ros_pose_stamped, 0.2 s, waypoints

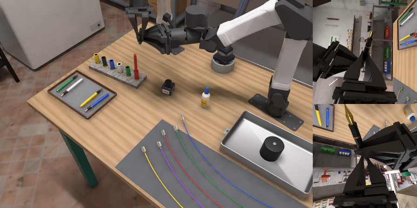R 362 -99 273, 39 42 -82, -77 64 -3, 11. L 342 -126 261, 86 -50 3, 9 11 -99, 11. Camera 794 491 766, -42 -51 -75, -75 66 -3
right_pose: {position: {x: 0.3621, y: -0.0987, z: 0.2734}, orientation: {x: -0.410, y: 0.861, z: 0.113, w: 0.278}}
right_gripper: {position: 0.0106}
left_pose: {position: {x: 0.3425, y: -0.1265, z: 0.2608}, orientation: {x: -0.304, y: 0.628, z: -0.594, w: 0.400}}
left_gripper: {position: 0.0108}

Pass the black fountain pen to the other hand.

right_pose: {position: {x: 0.3638, y: -0.0998, z: 0.2746}, orientation: {x: -0.411, y: 0.860, z: 0.109, w: 0.282}}
right_gripper: {position: 0.0292}
left_pose: {position: {x: 0.3419, y: -0.1269, z: 0.2605}, orientation: {x: -0.304, y: 0.628, z: -0.594, w: 0.400}}
left_gripper: {position: 0.0060}
